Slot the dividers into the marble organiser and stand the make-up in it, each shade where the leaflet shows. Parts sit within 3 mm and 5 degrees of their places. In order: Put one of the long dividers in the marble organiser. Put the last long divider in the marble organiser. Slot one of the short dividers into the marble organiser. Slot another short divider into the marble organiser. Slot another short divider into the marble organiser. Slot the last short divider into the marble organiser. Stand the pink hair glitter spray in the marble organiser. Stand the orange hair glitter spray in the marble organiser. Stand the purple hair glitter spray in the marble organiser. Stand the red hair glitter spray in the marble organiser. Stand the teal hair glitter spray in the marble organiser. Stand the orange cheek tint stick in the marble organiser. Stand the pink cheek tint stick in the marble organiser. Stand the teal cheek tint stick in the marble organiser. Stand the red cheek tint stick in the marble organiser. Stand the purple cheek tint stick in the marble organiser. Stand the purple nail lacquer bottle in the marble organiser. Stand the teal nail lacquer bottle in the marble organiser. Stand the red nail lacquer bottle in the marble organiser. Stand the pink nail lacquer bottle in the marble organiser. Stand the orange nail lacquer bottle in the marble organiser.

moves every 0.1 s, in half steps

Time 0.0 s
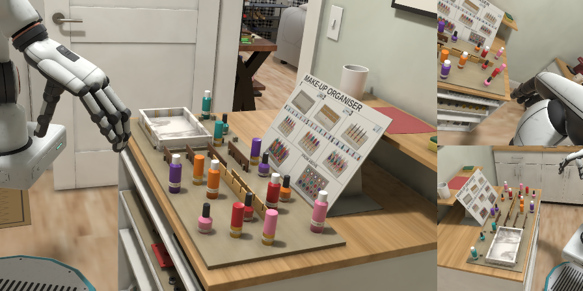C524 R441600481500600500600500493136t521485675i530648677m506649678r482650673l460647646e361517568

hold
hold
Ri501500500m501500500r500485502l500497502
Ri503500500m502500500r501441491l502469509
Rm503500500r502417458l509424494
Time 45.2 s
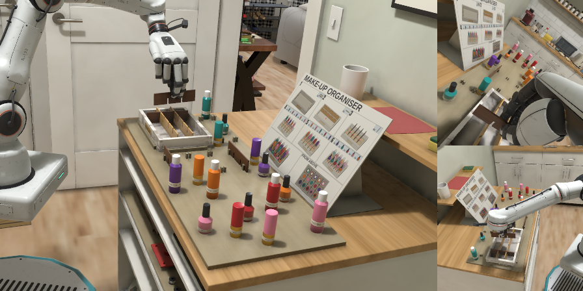C524 R475630646506600494545492411000t521555676i534576678m509576678r485560579l469559572e388551598

R490560510500518503500
R496538501501508502500
R496514498
R498502497501500502500
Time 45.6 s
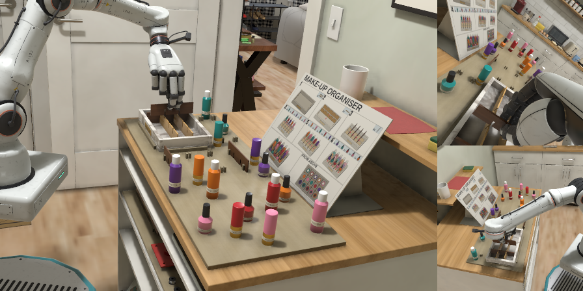C524 R474639647504600494537493407000t521555676i534576678m509576678r485560579l469559572e391554602

R499498498
hold
R499500498
R499504498
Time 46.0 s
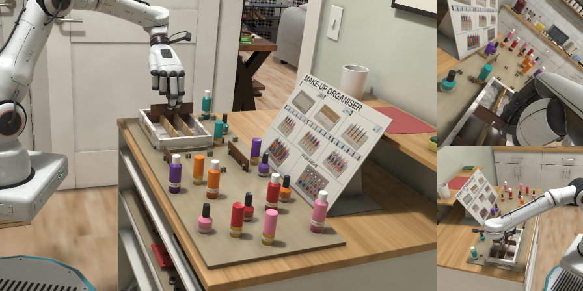C524 R474639647504600494537493407000t521555676i534576678m509576678r485560579l469559572e391554602

R497506500
R497510500499500498500
R499514498
R499520498
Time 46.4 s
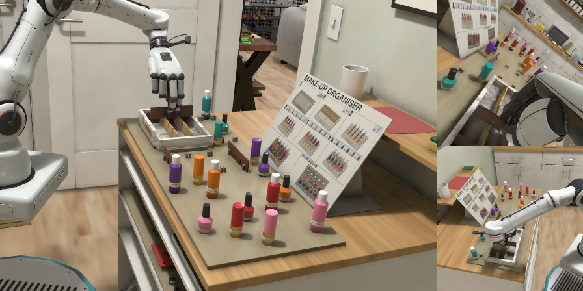C524 R474642647505600493537492407000t521555676i534576678m509576678r485560579l469559572e391555602

R498520497
R499520498
R499518498
R499520498
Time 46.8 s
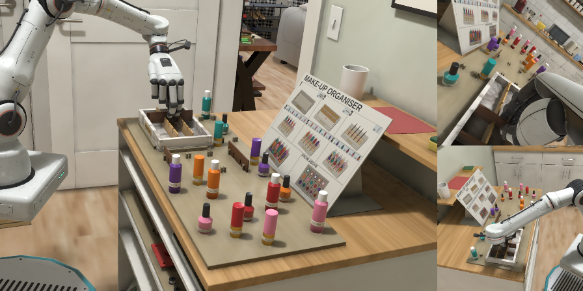C524 R474647647505600493537492407000t521555676i534576678m509576678r485560579l469559572e392555603

R498520497
R498522497
R499516498i499495498r500501500
hold
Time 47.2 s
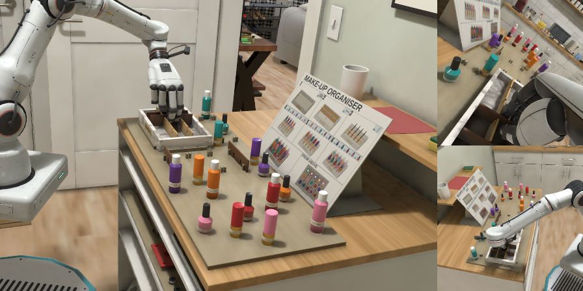C524 R474651647505600493537492407000t521555676i534576678m509576678r486561580l469559572e393556604

hold
hold
hold
R499476498
R499454498
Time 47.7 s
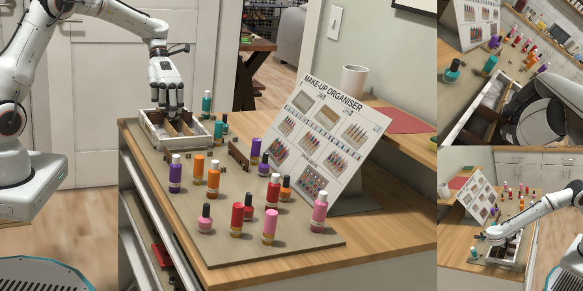C524 R474649647505600493537492407000t521555676i534576678m509576678r486561580l469559572e392556604

R499448498
R499458498
R499476498
hold
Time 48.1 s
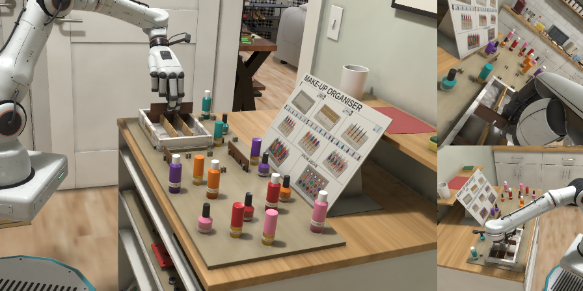C524 R474640647505600493537492407000t521555676i534576678m509576678r486561580l469559572e391554602

R499498498
hold
hold
hold
R499504498500502497500
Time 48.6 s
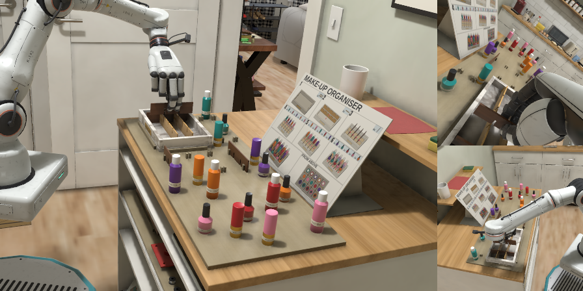C524 R474640647505600493537492407000t521555676i534576678m509576678r486561580l469559572e391554602

R498510497502502493500
R498512497
R499510498
R497516500
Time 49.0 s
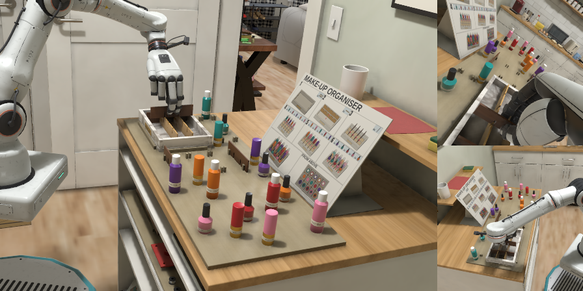C524 R474644647508600494536492407000t521555676i534576678m509576678r486561580l469559572e390554602

R497522500
R499522498
R500518497
R499518498
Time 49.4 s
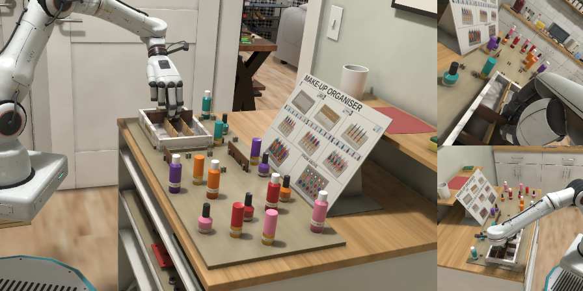C524 R474648647507600494536492407000t521555676i534576678m509576678r486561580l469559572e391555603

R498520497
R498518497
R499514498
R499508498
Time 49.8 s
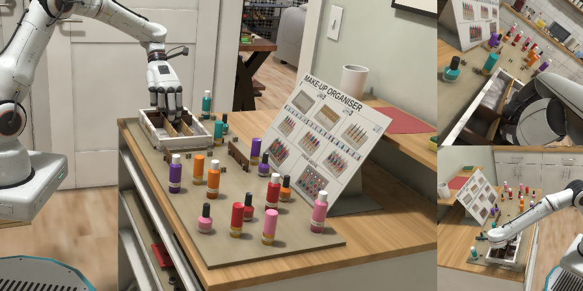C524 R474653647507600494535492407000t521555676i534576678m509576678r486561580l469559572e392556604

R499502498t502508498i498495498
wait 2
Rt501506498i499496498m500496498
R499502498t500502499i500499499m500499499
Rt500499500i500501500m500501500
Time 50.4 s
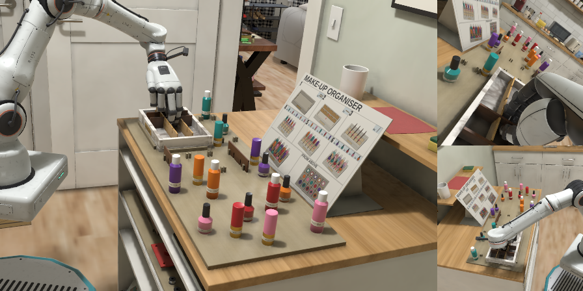C524 R474653647507600494536492407000t521555676i533576677m509576678r486561580l469559572e392556604

R499500498t500499500i500501500m500502500
R499498498t500498500i500502500m500502500
R499492498t500498500i500503500m500502500
R499470498t500495500i500507500m500507500r500499502l500499502
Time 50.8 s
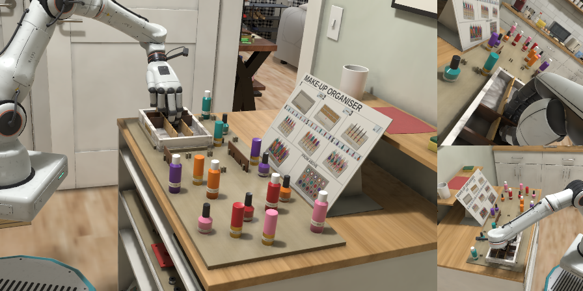C524 R474653647507600494536492407005t521552676i533579677m509579678r486561580l469559572e392556604

R499446496501496502500r500500505
R500436480504484502500r500498505l501497507
R503438462508472504500r500495506l501498504
R504454446509468505500r500497506l501498507
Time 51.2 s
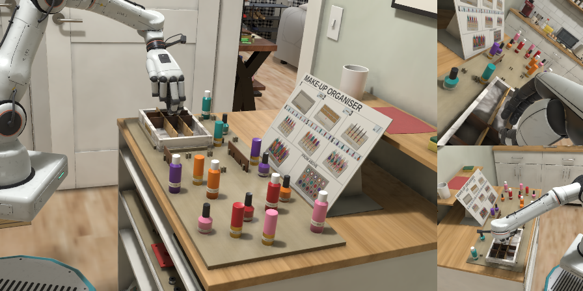C524 R474641643506600498546495412015t521548676i533584677m509585678r486558586l469556578e386550595

R505470435509466505500r500498505l501499506
R504484434508464507500
R505490435508464507500r500500503
R505496438505464506500r500501502l500500501
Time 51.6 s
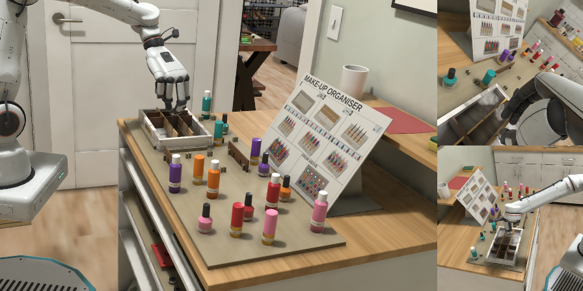C524 R475637630500600505569504427015t521548676i533584677m509585678r486556592l470555584e376544580

R505496438504464505500r500501502
R503498439502466503500
R503498439501466502500
R506498439501464502500
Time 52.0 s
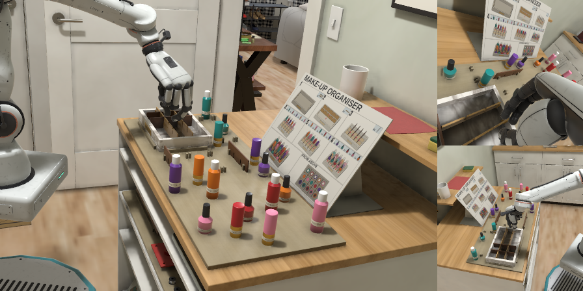C524 R476637617494600506586508449015t521548676i533585677m509585678r486557593l469555584e367542570

R504496441500464500500
R504498441499464498500
R503498442498464497500
R502498440498464494500
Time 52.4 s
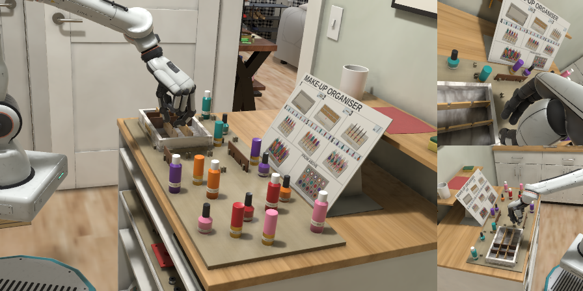C524 R477637606492600504596509472015t521548676i533585677m509585678r486557593l469555584e358542565

R502498440498466494500
R503500439499466493500
R503504439498466491500
R501508443498470491500
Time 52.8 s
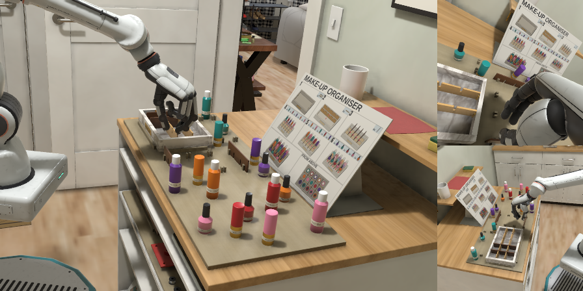C524 R479637593496600501600505500015t521548676i533585677m509585678r486557593l469555584e351542565

R501510449500472490500
R500516452501474492500
R500522457501476492500
R499530460501478492500
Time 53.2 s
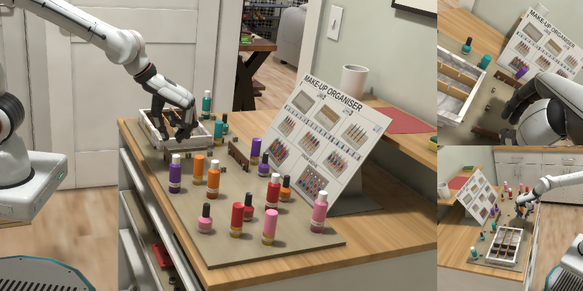C524 R479640583502600501598498521015t521548676i533585677m509585678r486557593l469555584e350543567

R501532469499480493500
R500534480501482494500
R498526491502488496500
R498512497
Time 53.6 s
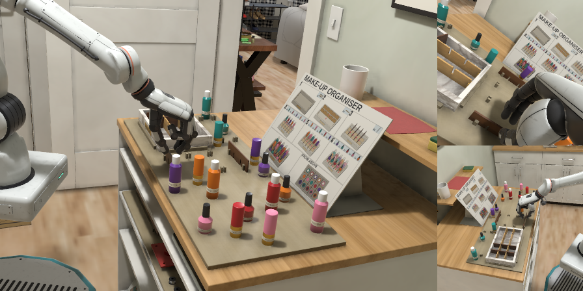C524 R480648577506600503593493536015t521548676i533585677m509585678r486557593l469555584e354542568

hold
hold
R500512500t500502500i500498500m500497500
R502526499t500503500i500497500m500495500
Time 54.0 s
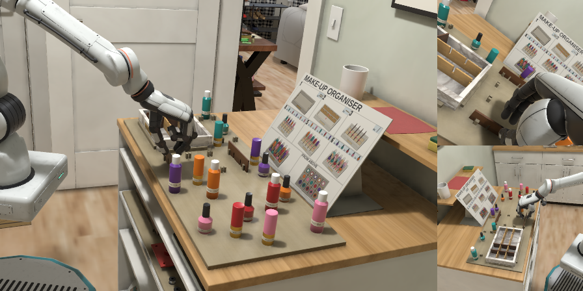C524 R480649577507600503593493536015t521549676i533584678m509585678r486557593l469555584e354542568

R500530500t500503500i500497500m500495500
R499522498t500503500i500497500m500495500
R499512498t500503500i500497500m500495500
R500504500t500503500i500496500m500495500
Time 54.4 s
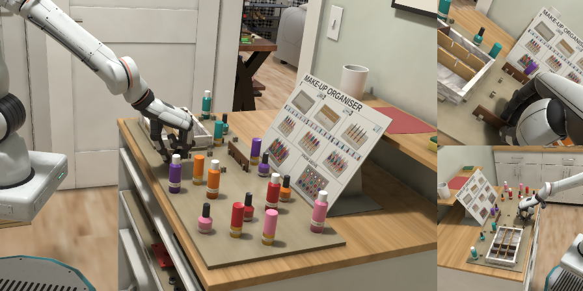C524 R480654577506600503593493536006t521552676i533580678m509579678r486557593l469555584e357542567

Rt500503501i500496501m500499500
Rt500499500i500496500
Rt500501500m499498499
Rt500504498i500499499m499496498r500500499
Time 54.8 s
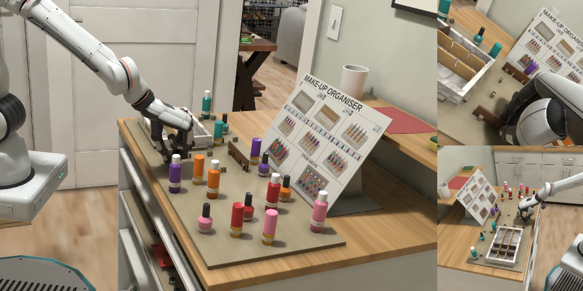C524 R480654577507600503593493536002t521553677i534576678m509577678r486557593l469555584e357542567

Rt501508498i499497499m499494498r500501496l501501497
R497494500t501510497i499496498m500494497r500500496l501501496
R497478500r500500496l501501496
R499460498m500494497r500500496l501501496
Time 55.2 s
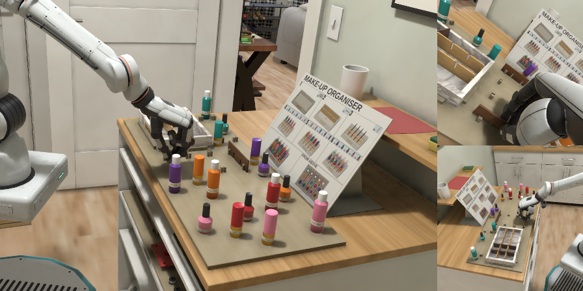C524 R480651577507600503593493536000t521555676i533576677m509576678r486557588l470557580e356542568

R499448498r500501496
R499448498m499494498r500501496l500501497
R499468498r500501496l500501497
hold
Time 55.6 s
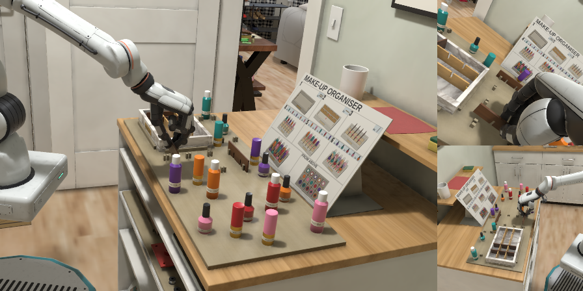C524 R480643577507600503593492536000t521555676i533576677m509575678r486558584l470558576e351542568

R500500500r499501497l500501497
hold
Rr499502498l500501498
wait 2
R502498499r500502499
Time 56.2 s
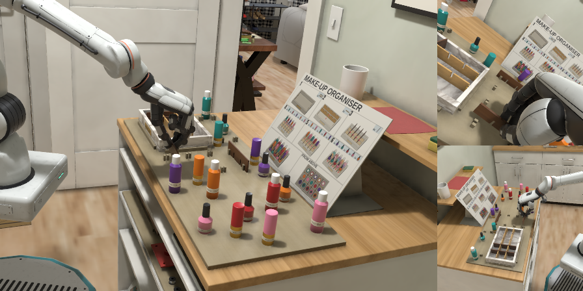C524 R480643577507600503593493536000t521555676i533576677m509575678r485560580l469559573e352542568

hold
R500500500
hold
hold
R498476501500496500500
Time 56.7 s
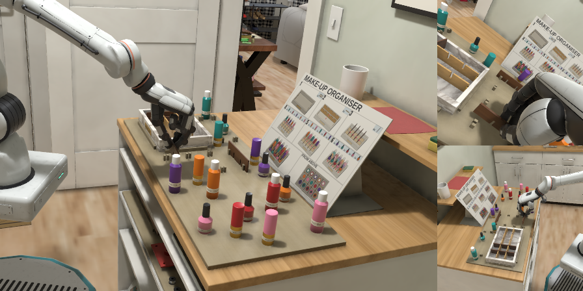C524 R480643577506600503593493536000t521555676i533576677m509575678r486561580l469559573e352542568

R499454506500488500500
R499454521499478498500
R500470538500468500500
R500484548498462501500
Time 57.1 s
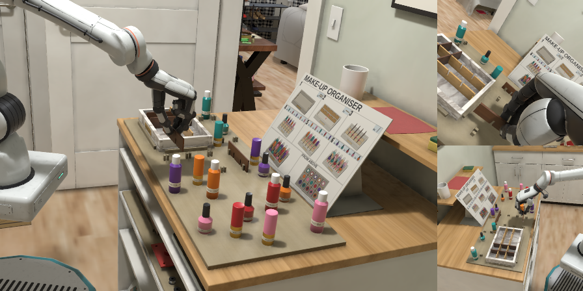C524 R480635582507600503586493550000t521555676i533576677m509575678r486561580l469559573e351542568

R498494550500462500500
R498500550502462499500
R498500547503464500500
R500500546501464502500
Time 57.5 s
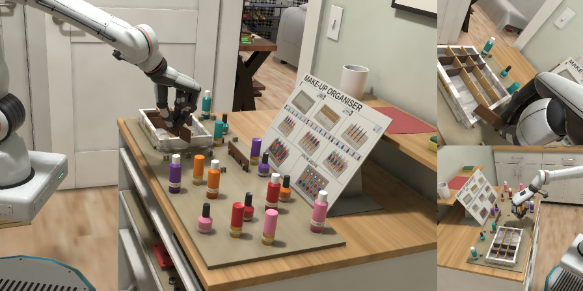C524 R480634594506600503566493575000t521555676i533576677m509575678r486561580l469559573e358542567

R500500546501462502500
R499500544501462502500
R498500542502464499500
R498500542502464499500
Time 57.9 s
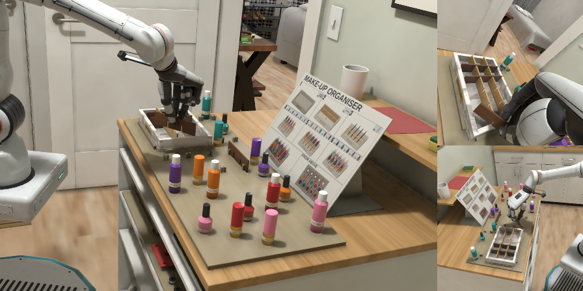C524 R479634604505600504542494590000t521555676i533576677m509575678r486561580l469559573e367542567

R498498542501462502500
R499498544501462502500
R500500543501464502500
R500500543501464502500
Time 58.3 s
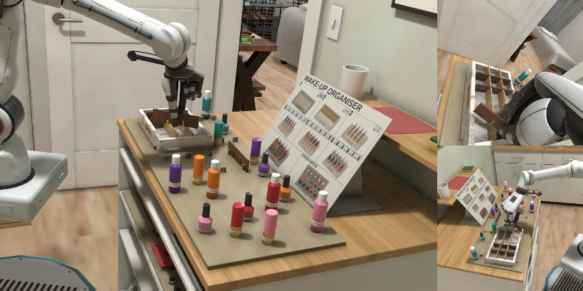C524 R479634614504600505515495599000t521555676i533576678m509575678r486561580l469559573e377543568

R499500544502464499500
R497500545502462499500
R498498547501462502500
R498498550501464502500
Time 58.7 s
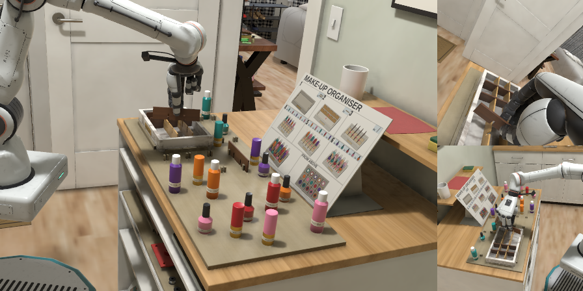C524 R479634623503600506489495599000t521555676i533576678m509575678r486561580l469559573e387546571

R497500551500464500500
R498504550500466500500
R499510544500470500500t499509497
R498520530500478500500
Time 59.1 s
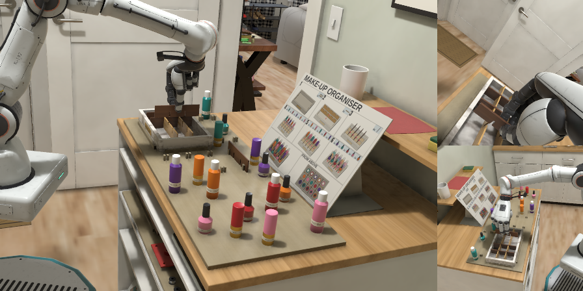C524 R479635634502600505464496593000t521555676i533576678m509575678r486561580l469559573e397549576

R497526512501488502500
R498516501
R499504498
R498496497502500499500
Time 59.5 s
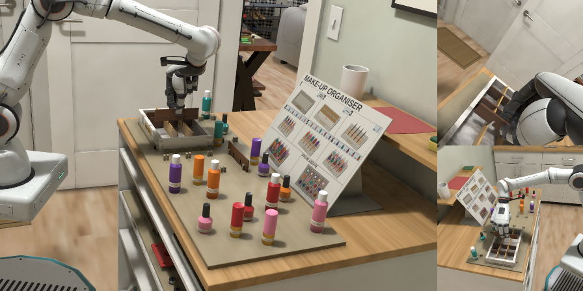C524 R478639636501600506459495591000t521555676i533576677m509575678r486561580l469559573e400551577

R498498497
hold
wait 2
R498496497
hold
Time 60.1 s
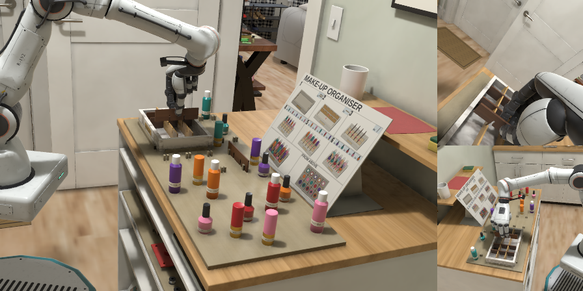C524 R478639636501600506459495591000t521555676i533576677m509575678r486561580l469559573e400551577

hold
R496498498
hold
hold
R498500497
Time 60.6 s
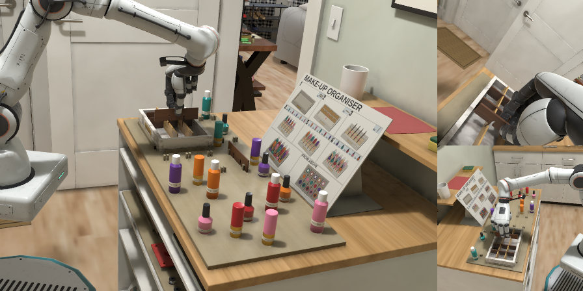C524 R478639635501600506459495591000t521555676i533576677m509575678r486561580l469559573e400551577

R498504497
R498508497
R497512500
R497516500
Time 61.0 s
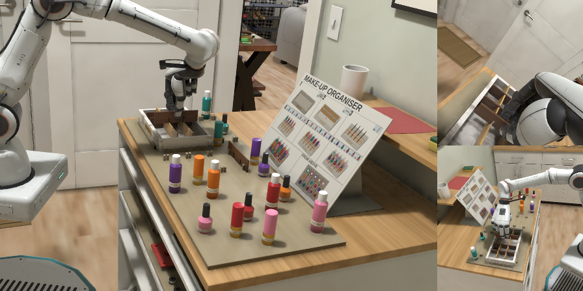C524 R478642635501600506459495591000t521555676i533576677m509575678r486561580l469559573e400551577

R499520498t500509497i499497499m500494496
R498520497
R498520497
R499520498
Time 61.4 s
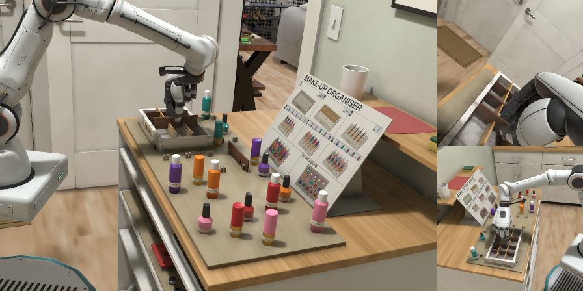C524 R478646635501600506459495591000t521555676i533577678m510575677r486561580l469559573e401552577

R499520498500500500500
R499520498
R499518498
R498514497
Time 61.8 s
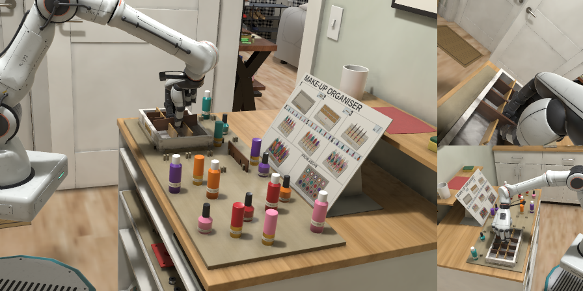C524 R478650635501600506459495591000t521555676i533576678m510574677r486561580l469559573e403552578

Rm499495499
hold
hold
R499482498
R499462498
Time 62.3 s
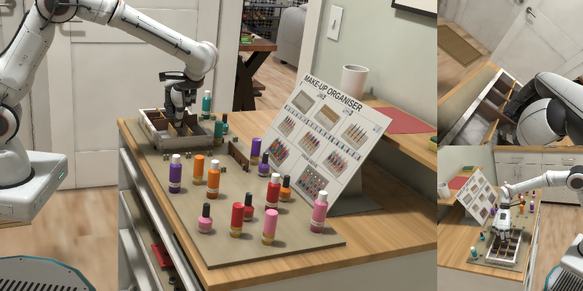C524 R478650635501600506459495591000t521555676i533577678m509575678r486561580l469559573e402552577

R497452500
R497458500
R498476497
hold
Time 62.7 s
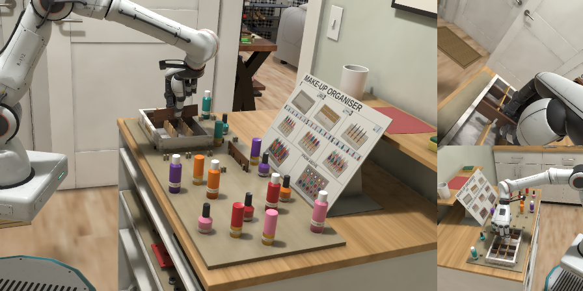C524 R478641635501600506459495591000t521555676i533577678m509575678r486561580l469559573e400551577

R499498498
hold
R499498498500498503500
R503506500497498510500
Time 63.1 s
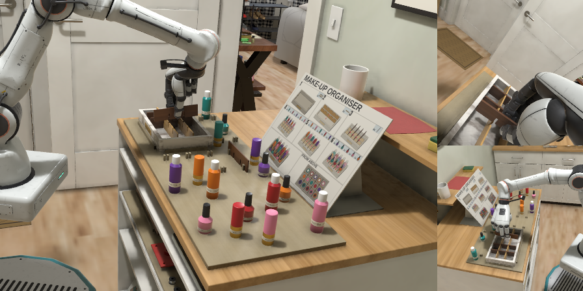C524 R478641635499600506458495591000t521555676i533577678m509575678r486561580l469559573e401551577

R506514501495496516500
R503518500495498514500
R500514500
R497516500500500500500
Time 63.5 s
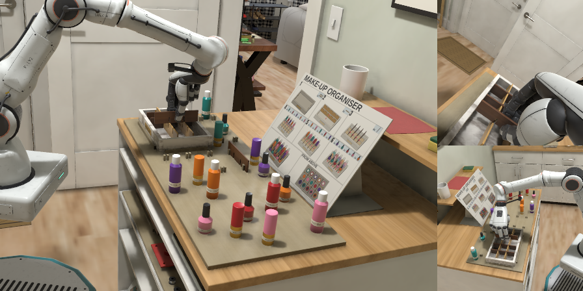C524 R479645636492600503458494590000t521555676i533577678m509575678r486561580l469559573e407555579

R498520497
R498522497
R498520497
R499518498
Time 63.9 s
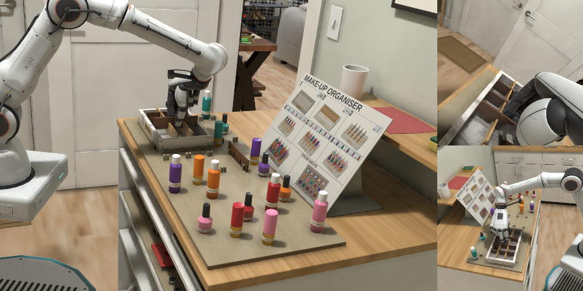C524 R479650635491600503458494590000t521555676i533577678m509575678r486561580l469559573e408556579

R499518498
R497518500t501509498m499494497
R497516500
hold
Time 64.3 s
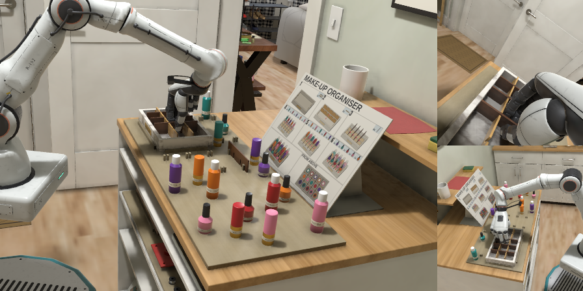C524 R479654636491600503458494590000t521555676i533577678m509575678r486561580l469559573e410557580

R498500497
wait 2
R499500498t501504498i500498499m500497498
R499502498t500499500i500499500m500499500
Ri500501500m500501500
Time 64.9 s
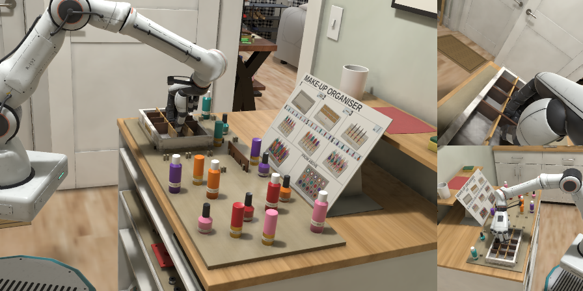C524 R479654636492600503458494590001t521554676i533577678m509575678r486561580l469559573e410557580

R498500497t500499500i500502500m500502500
R498498497t500498500i500503500m500503500
R499492498t500497500i500503500m500503500
R497468500t500495500i500508500m500510500r500497504l501498503
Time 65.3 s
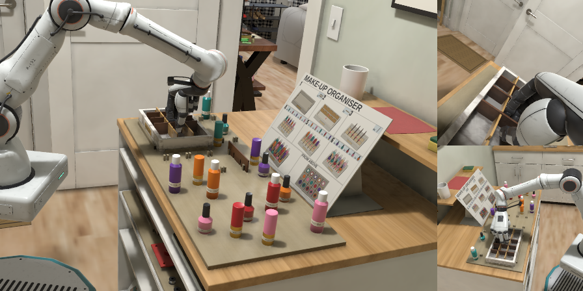C524 R479655635492600503458494590005t521552677i533579678m509577678r486561580l469559573e410557580

R497440500500502500500m500510500r500496505l500498504
R500418497500514500500i500503500m500505500r500498509l501497508
R505408494499528498500r500499507l500499505
R510408490499536498500r500500506
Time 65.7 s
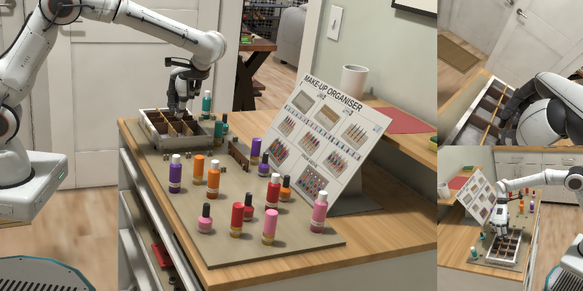C524 R479638635493600503468494594017t521548676i533585678m509586678r486558589l469556580e403552577

R515416486502538499500m500499500l501500502
R525428480500538497500r500500503l501500502
R531434478500538497500l501500502
R539446472499536498500l500500502
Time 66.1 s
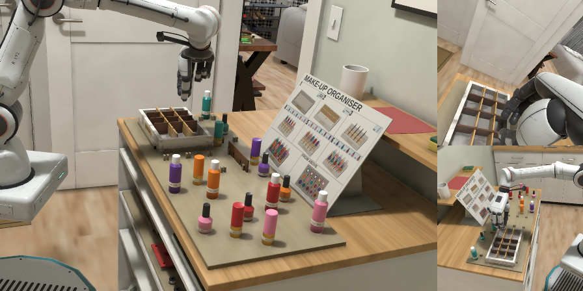C524 R485622632495600505496495600016t521548676i533585678m509585678r486557593l470556582e395548574

R544456468499536498500r500500501
R550470466499538496500l500499502
R553478464499538496500l501499501
R554488463499536496500
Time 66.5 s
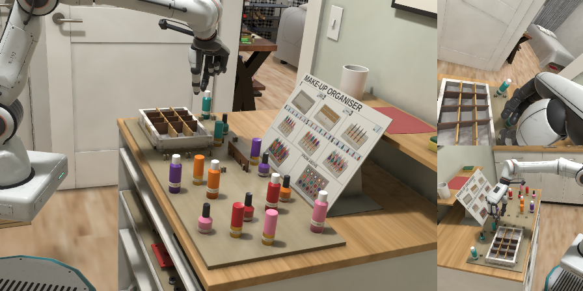C524 R494616626496600506521495598016t521548676i533585678m509585678r486557594l469555584e393548572

R554496463499536496500
R551504465499536496500
R553510464499538496500
R551520465499536496500
